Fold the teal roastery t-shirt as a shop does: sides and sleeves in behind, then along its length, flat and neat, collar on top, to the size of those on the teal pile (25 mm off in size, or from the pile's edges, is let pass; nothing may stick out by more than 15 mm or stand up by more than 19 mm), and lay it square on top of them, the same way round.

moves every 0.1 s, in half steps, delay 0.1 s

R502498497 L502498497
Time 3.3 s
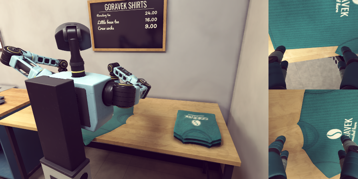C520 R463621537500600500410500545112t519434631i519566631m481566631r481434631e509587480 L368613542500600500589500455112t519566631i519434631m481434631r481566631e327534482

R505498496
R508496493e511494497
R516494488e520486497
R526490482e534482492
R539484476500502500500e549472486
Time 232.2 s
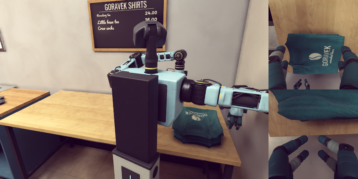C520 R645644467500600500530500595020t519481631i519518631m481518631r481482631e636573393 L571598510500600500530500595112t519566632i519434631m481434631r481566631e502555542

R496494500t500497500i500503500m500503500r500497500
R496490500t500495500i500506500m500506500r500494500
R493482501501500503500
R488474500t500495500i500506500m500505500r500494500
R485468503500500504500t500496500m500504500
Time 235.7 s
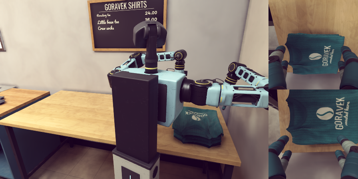C520 R627611482471595508530501595102t519441631i519559631m481559631r481441632e639571402 L571598510500600500530500595112t519566632i519434631m481434631r481566631e502555542

R487460532506500515500t499495500i500506500m500505500r500495500e505490528
R487464527504500514500e504486525
R487468523503500511500e504492521
R491476516502500508500t500499500m500501500e503498515
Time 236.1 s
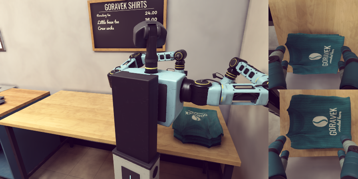C520 R625604488463592510530502595112t518435631i519566631m481565631r481435632e640569407 L571598510500600500530500595112t519566632i519434631m481434631r481566631e502555542

R494484510e502498513
hold
R497496501502500501500
R496498500
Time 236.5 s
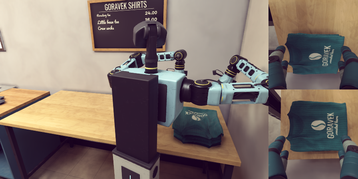C520 R624601490459591511530502595112t518434631i519567631m481566631r481434632e641568409 L571598510500600500530500595112t519566632i519434631m481434631r481566631e502555542

hold
hold
hold
hold
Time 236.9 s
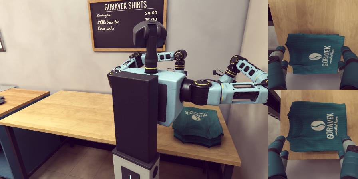C520 R624601490459590512530501595112t518434631i519567631m481566631r481434632e641568409 L571598510500600500530500595112t519566632i519434631m481434631r481566631e502555542

hold
hold
hold
hold
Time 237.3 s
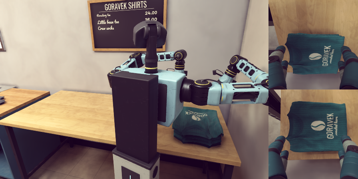C520 R624601490459590512530501595112t518434631i519567631m481566631r481434632e641568409 L571598510500600500530500595112t519566632i519434631m481434631r481566631e502555542

hold
hold
hold
hold
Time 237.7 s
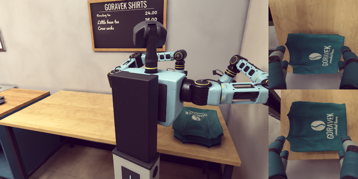C520 R624601490459590512530501595112t518434631i519567631m481566631r481434632e641568409 L571598510500600500530500595112t519566632i519434631m481434631r481566631e502555542

done
